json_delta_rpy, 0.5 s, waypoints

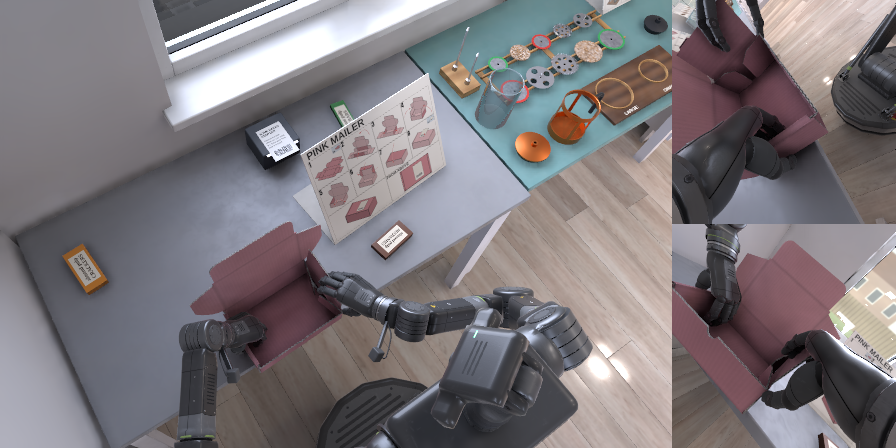R 387 8 102, 46 15 -88, 79 38 48, 68, tips 23 6 125, 21 89 125, 4 90 126, -13 87 123, -27 90 109. L 425 235 20, 0 10 -99, 0 99 10, 24, tips 16 -28 124, 21 -65 125, 4 -69 125, -13 -68 122, -27 -70 109. Base. Camera 42 315 1428, 34 -29 -89, -56 -83 5

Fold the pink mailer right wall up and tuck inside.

{"right": {"position": {"x": -8.8, "y": 17.3, "z": 42.2}, "rotation": {"roll": 8.9, "pitch": -5.0, "yaw": -14.0}, "grip": 0.60, "thumb": {"thumb_x": -1.7, "thumb_y": 1.4, "thumb_z": -0.1}, "index": {"index_x": 0.0, "index_y": 0.5, "index_z": 0.0}, "middle": {"middle_x": -1.6, "middle_y": -4.1, "middle_z": 0.4}, "ring": {"ring_x": 7.6, "ring_y": 10.7, "ring_z": -2.1}, "little": {"little_x": -0.5, "little_y": 0.8, "little_z": -0.7}}, "left": {"position": {"x": -4.1, "y": 0.2, "z": -13.1}, "rotation": {"roll": 1.0, "pitch": 0.6, "yaw": -0.2}, "grip": 0.41, "thumb": {"thumb_x": -0.3, "thumb_y": 1.4, "thumb_z": 0.0}, "index": {"index_x": 1.0, "index_y": -20.3, "index_z": 1.7}, "middle": {"middle_x": -0.1, "middle_y": -5.8, "middle_z": 2.3}, "ring": {"ring_x": 0.0, "ring_y": -0.2, "ring_z": 0.0}, "little": {"little_x": 0.0, "little_y": -0.4, "little_z": 0.0}}, "base": {"forward": 0.0, "left": -0.1, "turn_left": 0.0}}
